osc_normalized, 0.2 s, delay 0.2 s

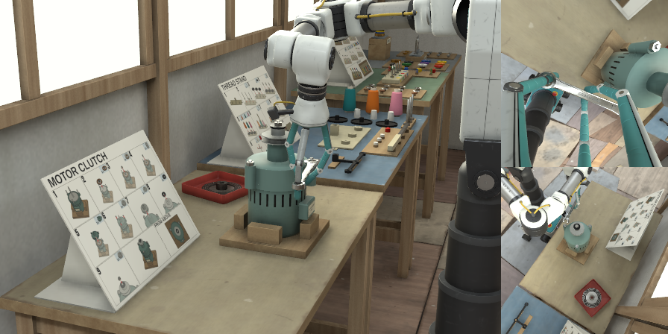R 380 -49 205, 9 -18 -98, 1 -98 18, 38, tips 0 -65 200, 5 2 198, -4 2 198. Base. Camera 59 1417 696, 28 -91 -29, -96 -29 1

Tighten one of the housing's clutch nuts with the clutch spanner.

[0.000, 0.000, 0.000, 0.000, 0.000, 0.000, 0.74, 0.000, -0.004, -0.007, 0.000, 0.000, 0.000, 0.000, 0.000, 0.000, 0.000, 0.000, 0.000]
